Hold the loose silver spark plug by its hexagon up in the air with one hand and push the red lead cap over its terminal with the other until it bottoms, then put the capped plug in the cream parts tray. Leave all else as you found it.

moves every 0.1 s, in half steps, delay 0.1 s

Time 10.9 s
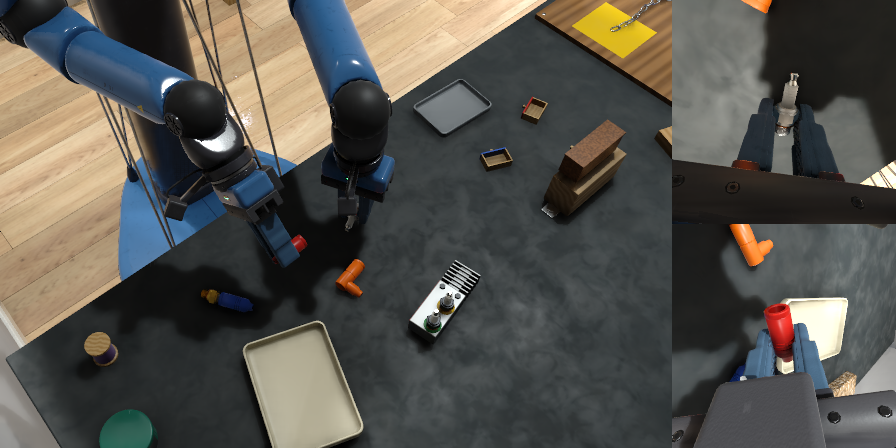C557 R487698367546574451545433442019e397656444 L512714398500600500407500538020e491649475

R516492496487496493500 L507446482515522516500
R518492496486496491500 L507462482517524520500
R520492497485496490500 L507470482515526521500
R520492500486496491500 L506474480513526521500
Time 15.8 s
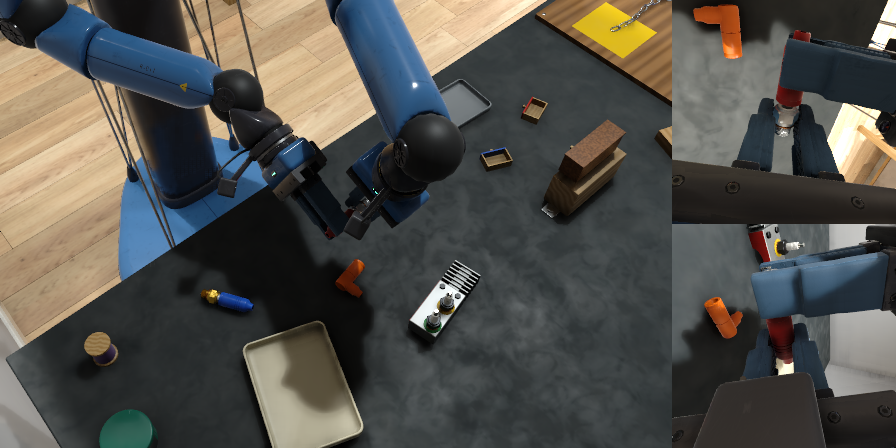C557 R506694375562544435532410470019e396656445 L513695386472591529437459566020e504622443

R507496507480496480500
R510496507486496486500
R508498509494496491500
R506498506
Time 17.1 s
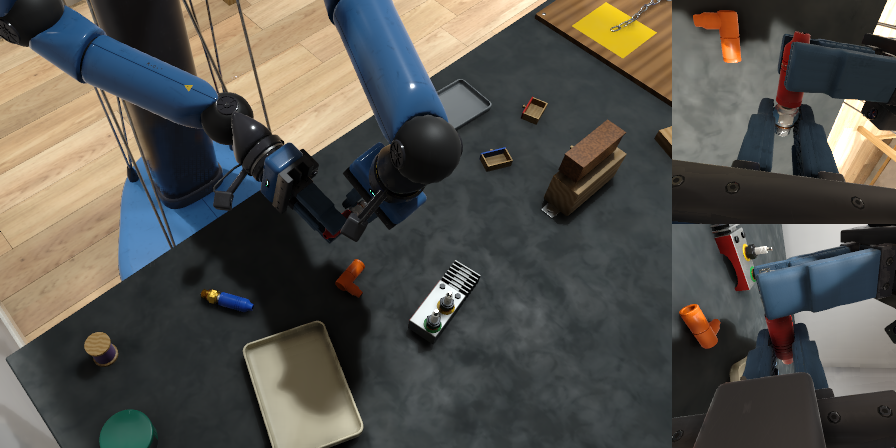C557 R505693375568522430517402486019e395656445 L512695385471591529437459566020e504622442

L501500501501500499520
hold
hold
hold
hold
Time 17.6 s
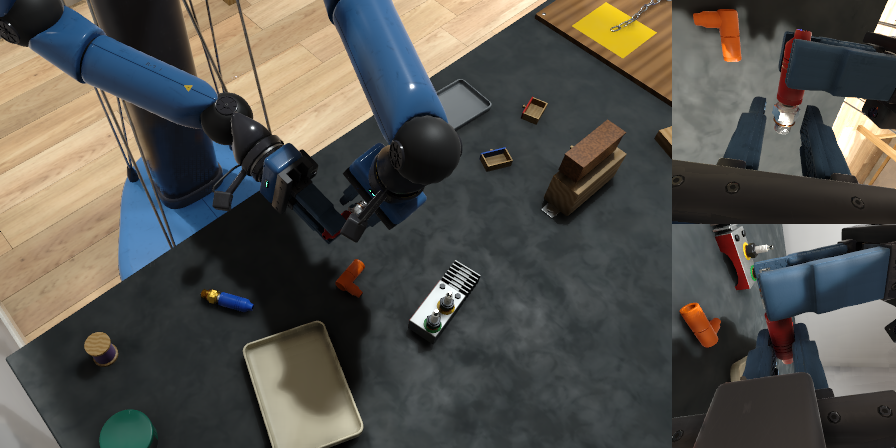C557 R505693374568522430517402485019e395656445 L512695385472591530437459566040e504621442

hold
L511498509497500497500
L531492523493500496500
R500500497504502499500 L551490540489500491540
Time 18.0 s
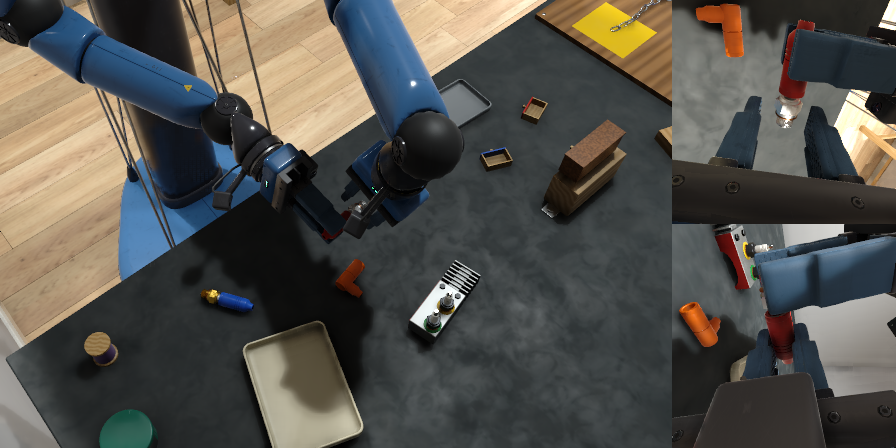C557 R505693374568522430517402485019e395656445 L514694387473592528436461567040e504623443

R499502493517504497500 L563492550483500483540
R496504487527504496500 L562496551480500480540
R493506482531506495500 L549498541482500481540
R492508480534510495500 L532500527489500486540
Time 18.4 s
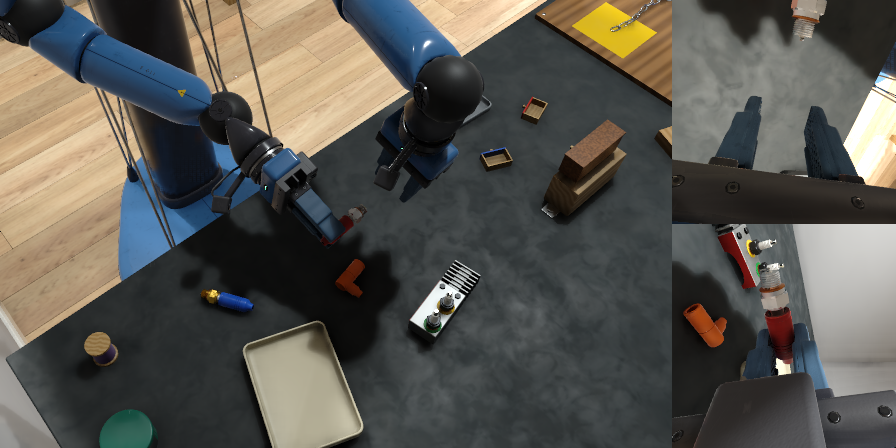C557 R504694372566531432514405471019e395656445 L527693397484598515433478571044e504638459

R492508480534512495500 L514502511496500493540
R492510480534512495500 L503500500499500499528
R492510480535512496500
R490508482534514497500 L500500500
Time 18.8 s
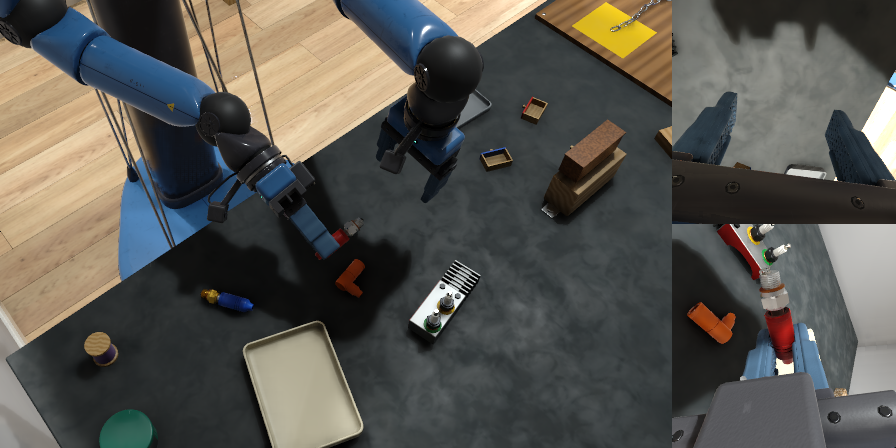C557 R502696367562545436506416446019e397656444 L530693399489599511432484571080e503642465

R492506483534516497500
R490506482534516497500
R490508482531518497500
R490508482531518497500
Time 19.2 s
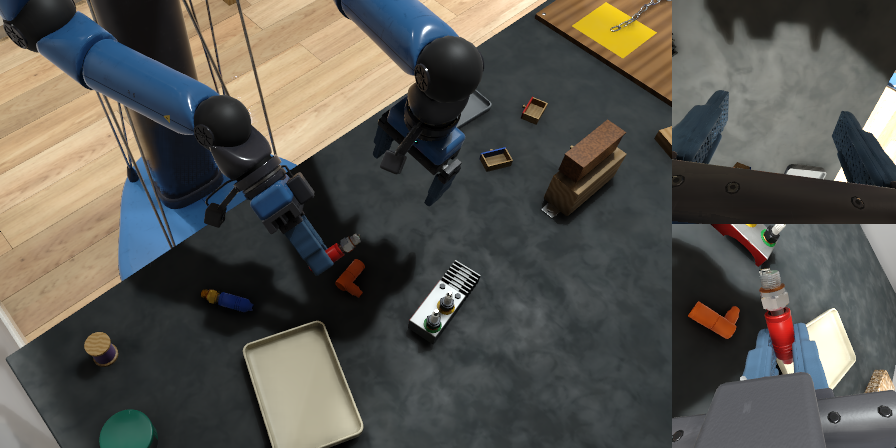C557 R500698363556560443497433426019e401656442 L530693399489599511432484571094e503641465

R490508482533520499500
R492506480531520500500
R489506480530522502500
R489506483528522500500
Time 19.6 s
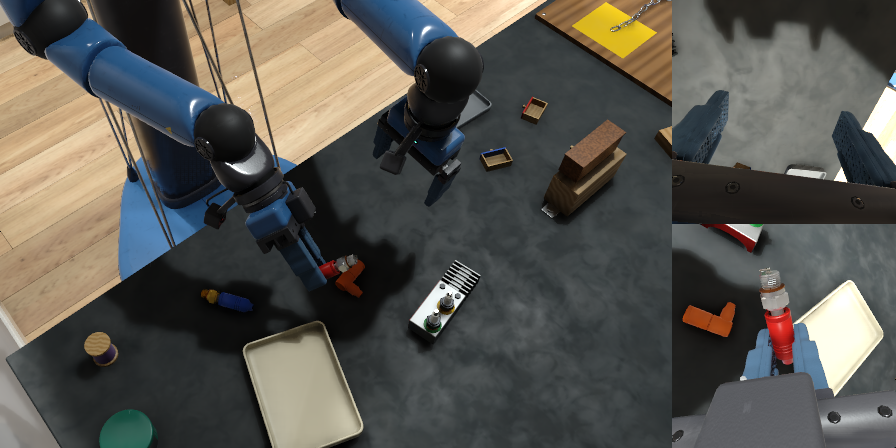C557 R498700358547574452482455413019e407655436 L530693399489599511432484571094e503641465

R490506482528522500500
R490506482528524503500
R489506480527524504500
R489504483525524503500
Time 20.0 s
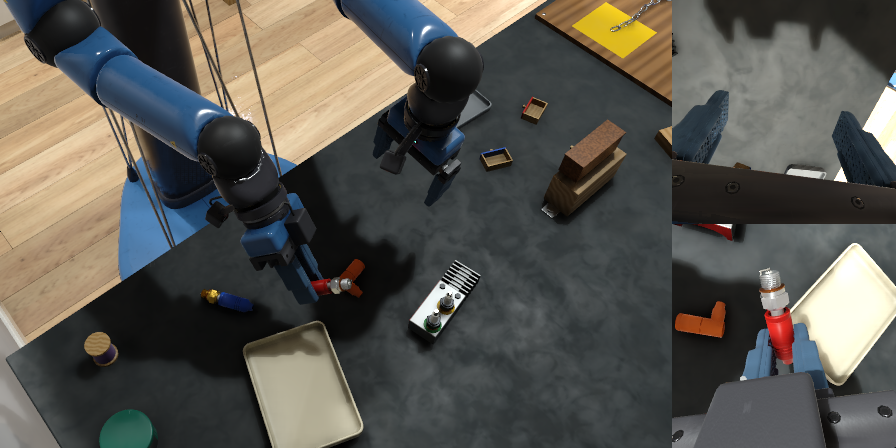C557 R496702355539583460468471410019e412654431 L530693399489599511432484571094e503641465

R489504483525526503500
R489504483525526506500
R490504482524526507500
R490504482524528507500
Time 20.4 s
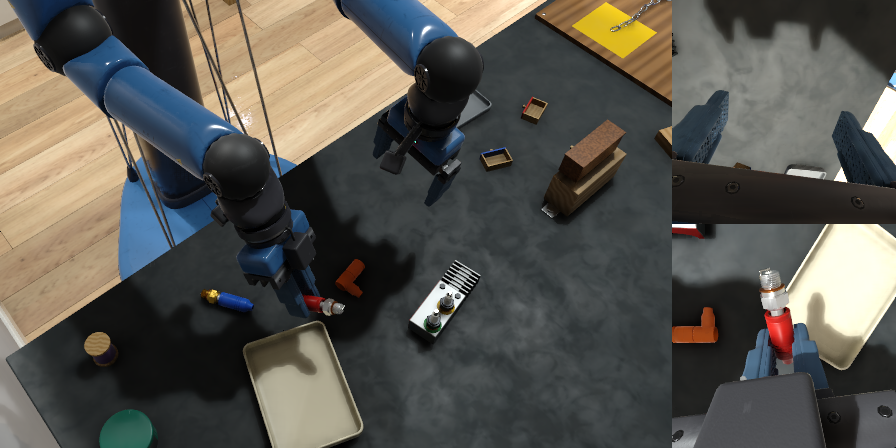C557 R493703351529591470451488414019e417651424 L530693399489599511432484571094e503641465

R489504483523528509500
R489504483521528507500
R489504483520528509500
R489504483520528511500
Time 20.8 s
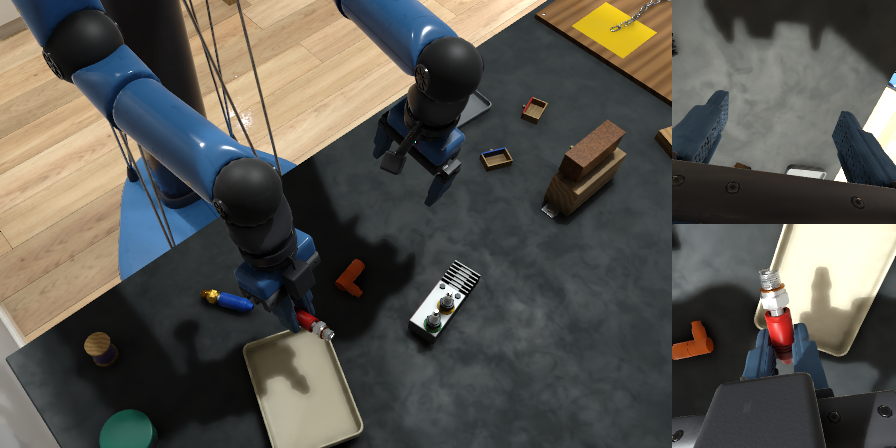C557 R491704347518597481434498425019e424647416 L530693399489599511432484571094e503641465

R489506483520528511500
R489510483518530510500
R489514483517530511500
R492526483515526513500
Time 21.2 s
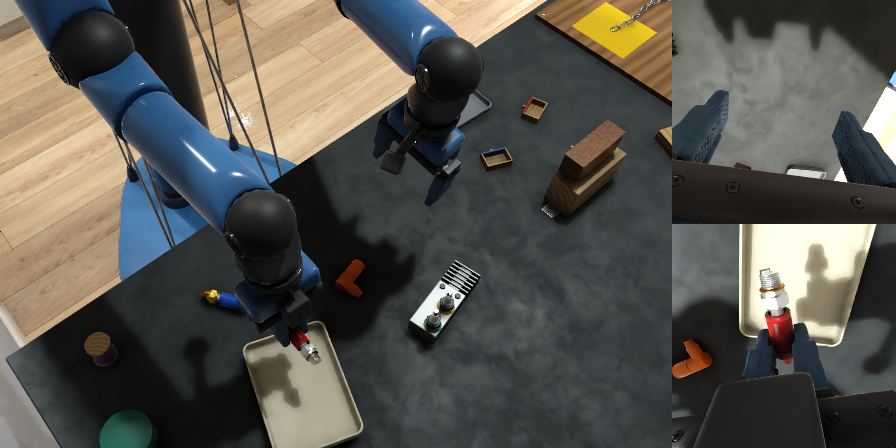C557 R488707343507600493418502442019e430641407 L530693399489599511432484571094e503641465

R492544486511520511500
R494554491507514507500
R497548497
R499532501
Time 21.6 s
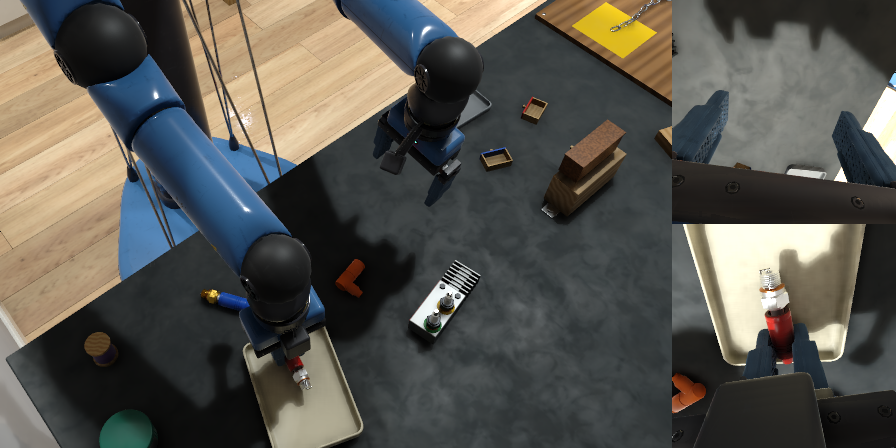C557 R487717340499600501411500454019e438630397 L530693399489599511432484571094e503641465

hold
hold
hold
R500500500
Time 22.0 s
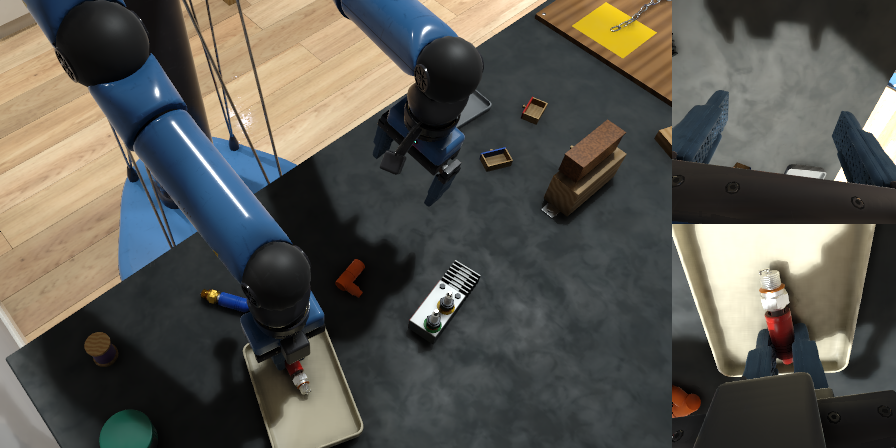C557 R487719340500600501411500454019e439628395 L530693399489599511432484571094e503641465

hold
R500500500500500500515
hold
hold
